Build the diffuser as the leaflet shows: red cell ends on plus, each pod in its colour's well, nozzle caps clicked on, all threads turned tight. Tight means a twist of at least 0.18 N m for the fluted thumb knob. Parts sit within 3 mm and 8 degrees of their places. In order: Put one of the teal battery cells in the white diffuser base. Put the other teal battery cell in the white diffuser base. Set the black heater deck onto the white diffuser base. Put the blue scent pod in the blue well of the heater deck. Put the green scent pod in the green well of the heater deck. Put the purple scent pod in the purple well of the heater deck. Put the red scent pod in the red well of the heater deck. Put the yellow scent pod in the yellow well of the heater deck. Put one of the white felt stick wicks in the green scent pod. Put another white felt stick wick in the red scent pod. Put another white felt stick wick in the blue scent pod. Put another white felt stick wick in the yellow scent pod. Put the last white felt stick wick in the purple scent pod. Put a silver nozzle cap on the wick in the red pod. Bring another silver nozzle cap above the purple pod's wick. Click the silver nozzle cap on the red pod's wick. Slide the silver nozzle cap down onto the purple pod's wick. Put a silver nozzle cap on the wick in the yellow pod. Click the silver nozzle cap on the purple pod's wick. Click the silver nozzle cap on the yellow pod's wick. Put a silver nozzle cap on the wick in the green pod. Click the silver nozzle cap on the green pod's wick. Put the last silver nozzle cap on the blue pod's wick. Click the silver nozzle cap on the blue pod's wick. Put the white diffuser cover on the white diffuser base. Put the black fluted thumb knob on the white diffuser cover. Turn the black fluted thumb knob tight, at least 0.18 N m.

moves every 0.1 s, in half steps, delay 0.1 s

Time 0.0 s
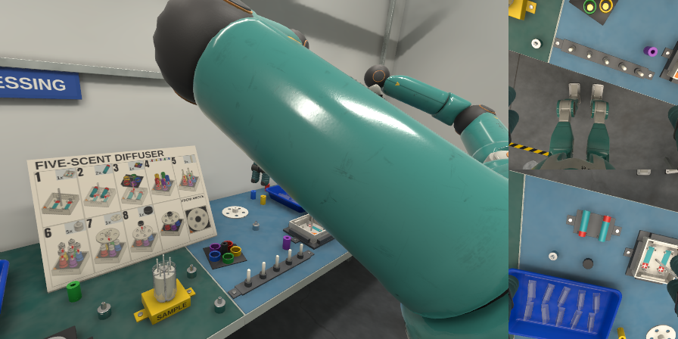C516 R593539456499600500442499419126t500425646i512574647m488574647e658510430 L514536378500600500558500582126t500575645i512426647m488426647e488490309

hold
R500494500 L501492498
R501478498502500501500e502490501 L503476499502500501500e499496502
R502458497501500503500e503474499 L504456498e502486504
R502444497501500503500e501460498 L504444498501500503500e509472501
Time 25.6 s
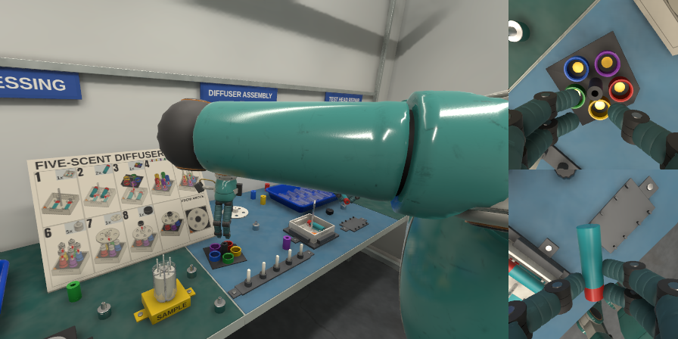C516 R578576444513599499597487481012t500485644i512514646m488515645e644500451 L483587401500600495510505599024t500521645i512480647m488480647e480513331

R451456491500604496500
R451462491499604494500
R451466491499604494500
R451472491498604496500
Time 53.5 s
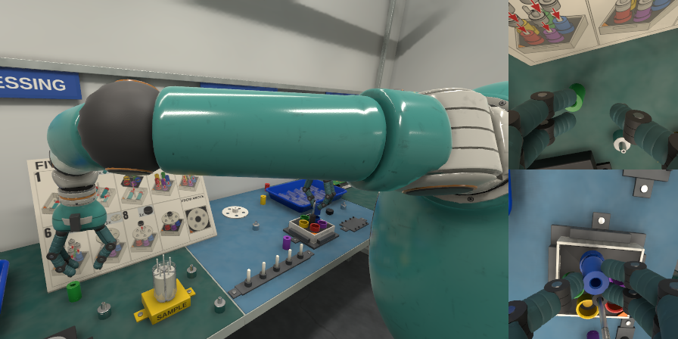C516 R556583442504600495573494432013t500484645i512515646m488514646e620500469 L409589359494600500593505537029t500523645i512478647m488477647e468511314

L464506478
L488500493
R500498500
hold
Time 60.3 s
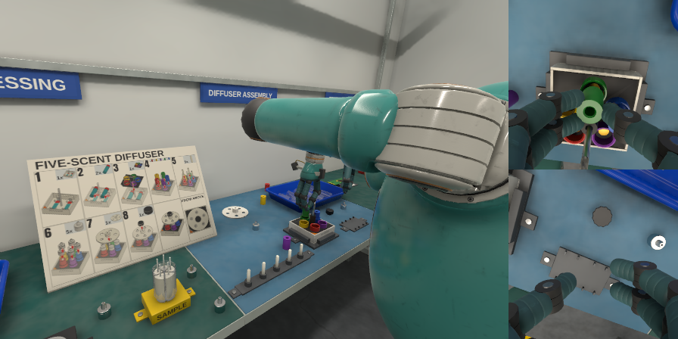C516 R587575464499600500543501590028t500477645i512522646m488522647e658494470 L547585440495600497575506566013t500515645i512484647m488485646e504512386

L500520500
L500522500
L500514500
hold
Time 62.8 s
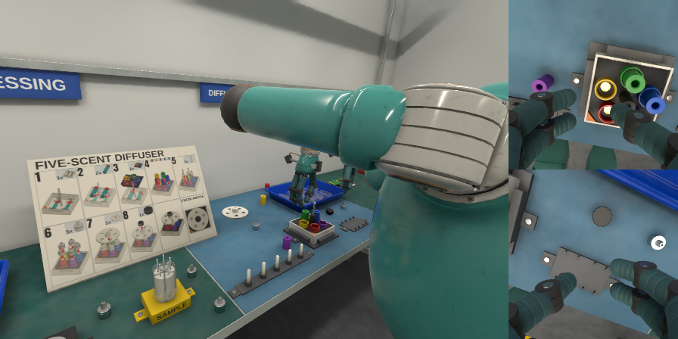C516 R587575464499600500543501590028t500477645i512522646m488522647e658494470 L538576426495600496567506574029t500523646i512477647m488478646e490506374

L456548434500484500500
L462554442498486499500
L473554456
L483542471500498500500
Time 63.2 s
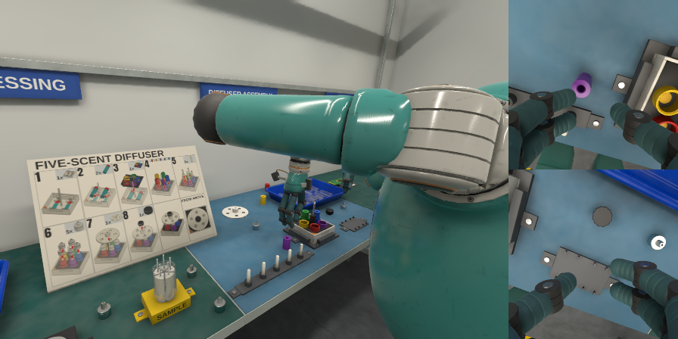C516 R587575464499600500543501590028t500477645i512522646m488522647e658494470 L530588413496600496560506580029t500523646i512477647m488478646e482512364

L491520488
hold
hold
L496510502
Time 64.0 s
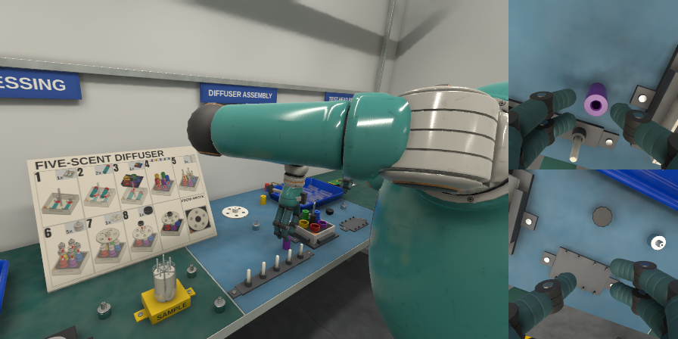C516 R587575464499600500543501590028t500477645i512522646m488522647e658494470 L528595412496600496560506580028t500523646i512478647m488478646e481516362

L500520500t500497500i500504500m500503500
Lt500496499i500503499m500502499
L500504500t500492497i500506498m500506498
Lt500500501i500501500m500501500
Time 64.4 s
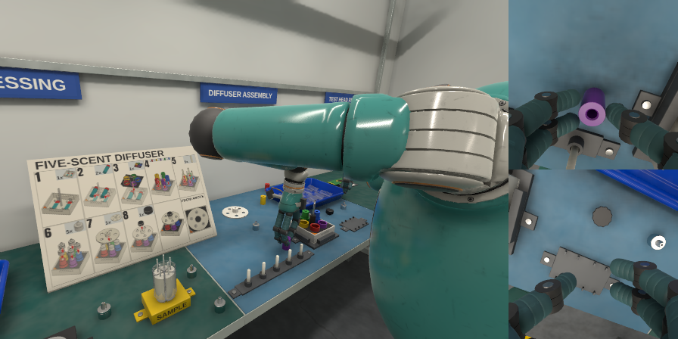C516 R587575464499600500543501590028t500477645i512522646m488522647e658494470 L528598412496600496560506580018t500517644i512482646m488482646e482517363

Lt500497501i500503501m500503501
Lt500500501i500500501m500499500
Lt500493498i500505499m500505499
Lt500489495i500509496m500508497
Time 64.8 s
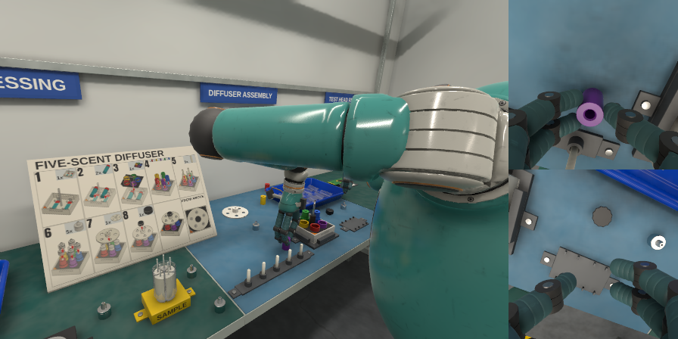C516 R587575464499600500543501590028t500477645i512522646m488522647e658494470 L528598412496600496560506580017t500516645i512483647m488483646e482517363

Lt500489495m500509497
Lt500489495i500510496m500510497
Li500509497
hold
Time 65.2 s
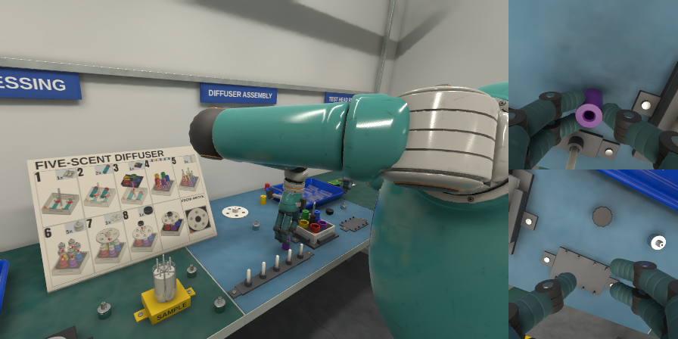C516 R587575464499600500543501590028t500477645i512522646m488522647e658494470 L528598412496600496560506580013t500515644i512485646m488484646e482517363

hold
L507476504
L515448509
L529428518500496500500
L541420525499492502500
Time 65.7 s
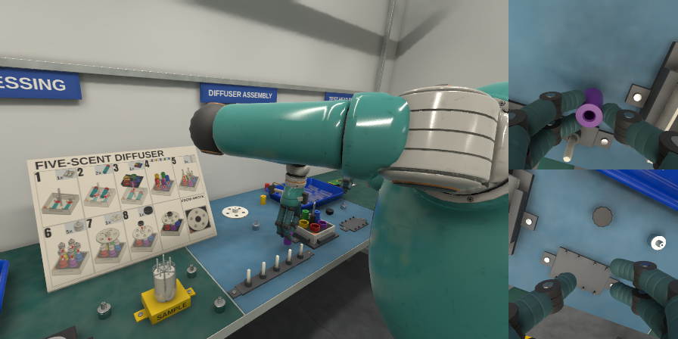C516 R587575464499600500543501590028t500477645i512522646m488522647e658494470 L530590414496600496560505580013t500515644i512485646m488484646e483512365

L547418531499490502500
L550422533500488500500
L557428537500488500500
L562438540498486499500
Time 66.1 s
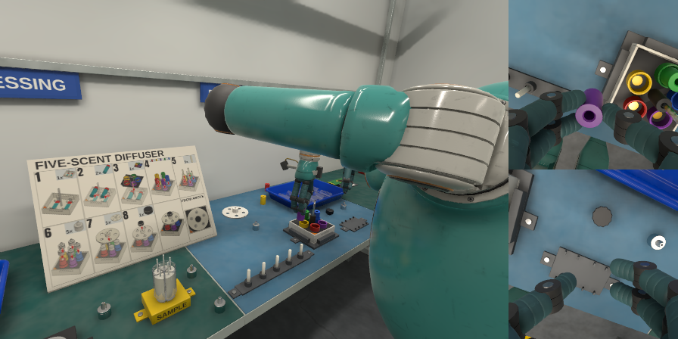C516 R587575464499600500543501590028t500477645i512522646m488522647e658494470 L541572421496600496553505585013t500514644i512487645m488484646e491503374

L569460544498484499500i500506498m500511496
L571490545500484500500
L557538534
L536574522
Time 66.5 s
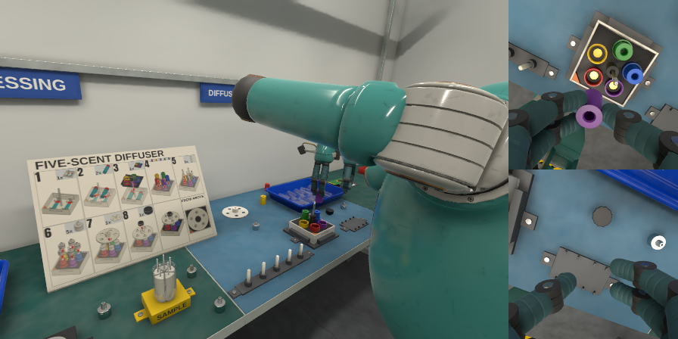C516 R587575464499600500543501590028t500477645i512522646m488522647e658494470 L556567430497600495543506590013t500514644i512487645m488484646e503503385

L517584510500498500500
L507570504
L502540501
hold
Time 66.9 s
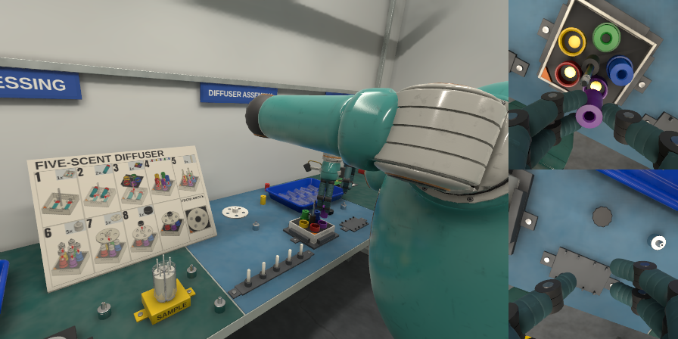C516 R587575464499600500543501590028t500477645i512522646m488522647e658494470 L559583432497600494542507590013t500514644i512487645m488484646e506512387

hold
hold
L497504501501500498500
L495506504
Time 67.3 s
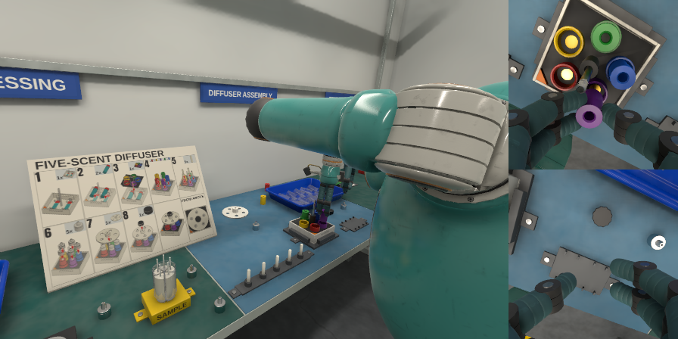C516 R587575464499600500543501590028t500477645i512522646m488522647e658494470 L559584433497600495542506590013t500514644i512487645m488484646e506512387

L496506502
L500504500
L500508500
L500514500
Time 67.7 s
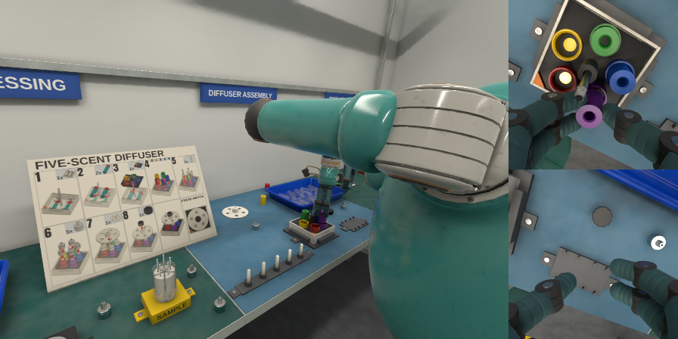C516 R587575464499600500543501590028t500477645i512522646m488522647e658494470 L559585433497600495542506590013t500514644i512487645m488484646e506513387

L500520500
L500522500
L500514500
hold
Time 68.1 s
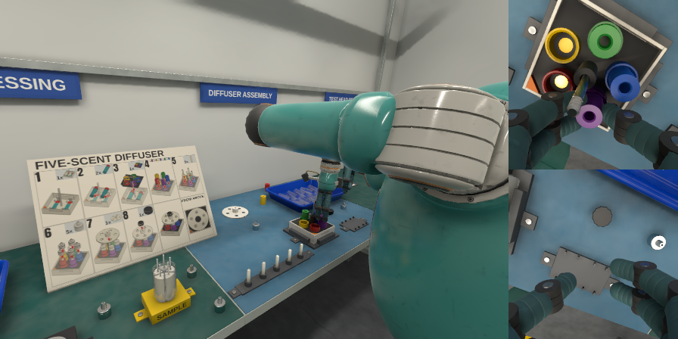C516 R587575464499600500543501590028t500477645i512522646m488522647e658494470 L559589433497600495542506590012t500514644i512487645m488484646e506515387

hold
R490504513501522498500 Lt500495498i500503499m500506498
R481510524501548498500 Lt500499500i500501500m500501500
R477512526501570498500 Lt500501500i500498500m500498500
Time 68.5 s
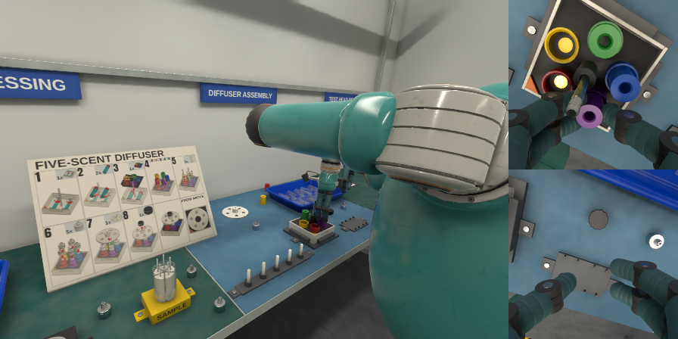C516 R585576467500600500558500581028t500477645i512522646m488522647e656495471 L559589433497600495542506590014t500515645i512486646m488483646e506515387

R479510523503588499500 Lt500503500i500497500m500497500
R482508522503596499500e477500503 Lt500503500i500496500m500497500
R482508522501596498500e477498503
R481508524501596498500 Lt500502500i500497500
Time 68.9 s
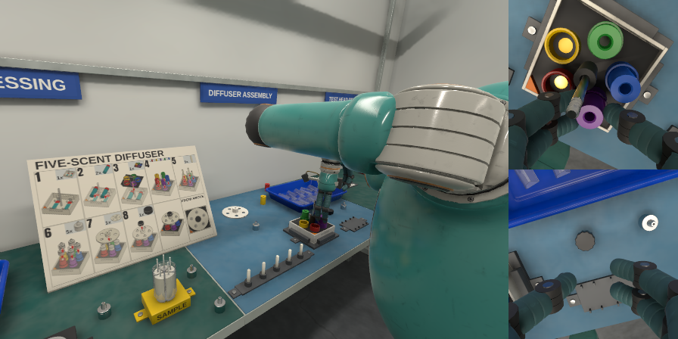C516 R581578472501600500597499525028t500477645i512522646m488522647e650496471 L559589433497600495542506590020t500518645i512483646m488480647e506515387

R482510522501596498500 L500498500t500503500
R482508522501598498500 L500478500i500498501
R482508522501596498500 L500458500t500498501i500502501m500504500
R482508522501596498500e478502501 L495440497t500498500i500500501m500502499
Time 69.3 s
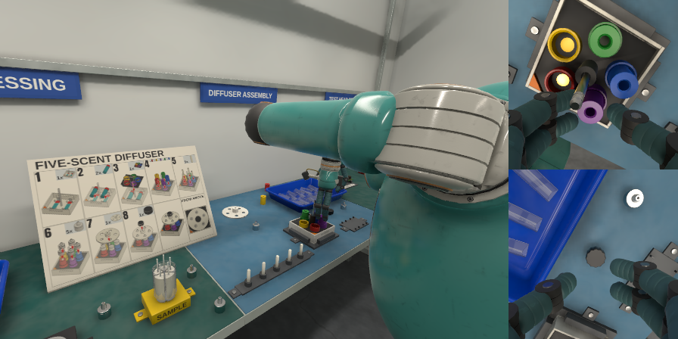C516 R577580477502600499588497453028t500477645i512522646m488522647e646498472 L559584433497600495542506590023t500520645i512481646m488480647e506512387

R482508522500598500500e478500501 L486432492500502500500t500494499i500504499m500505499
R482508522500598500500 L466434482501506498500t500499500i500501500m500501500
R484510523498598499500 L448442471501512498500t500495499i500505499m500504500
R482508522498596499500 L430460461503516499500t500501501i500501501m500501501
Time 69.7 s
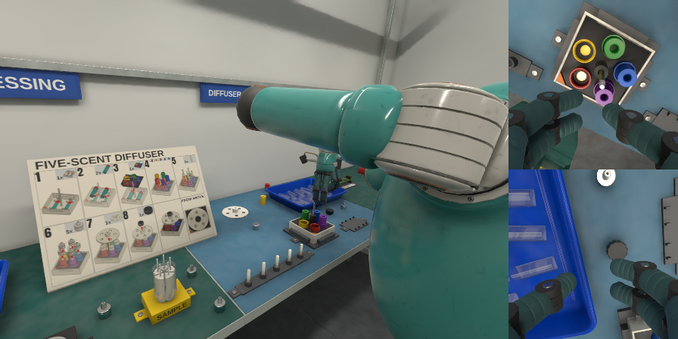C516 R573582482501600496532496405028t500477645i512522646m488522647e641499472 L552570429497600496547504588016t500516645i512484646m488483646e498504381

R480508521500596500500 L424482456504518498500t500497499i500503499m500502499e433480437
R482510522500596500500 L420500454502520497500t500502501i500499500m500499500
R482508522500596500500 L420510454501520498500i500499500
R482508522500596500500e484498500 L420518454503520499500m500499501
